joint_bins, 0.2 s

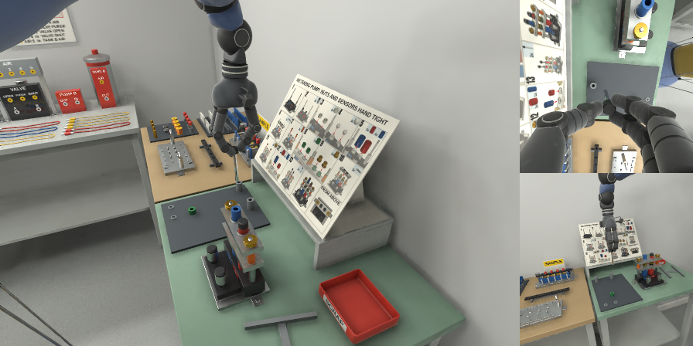R joints 124 29 -123 109 -66 26 7, 718 -130 1082, -5 2 -100, -94 34 6, 9, tips 0 -16 176, 15 17 178, -15 15 178. Torso joints 705. Camera 285 -696 1435, 57 63 -53, 73 -68 -2

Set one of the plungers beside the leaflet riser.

118 114 128 112 132 126 128 0 128 128 128 128 128 128 128 128 128 127
